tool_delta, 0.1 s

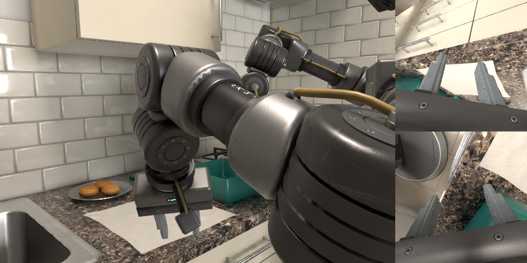R 134 206 786, 1 100 0, -99 1 13, 62. L -35 233 511, 4 85 52, -100 8 -4, 42. Camera 324, 0 13 99, 100 2 0

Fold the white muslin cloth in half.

R500508512499500514500 L482515521505509510500
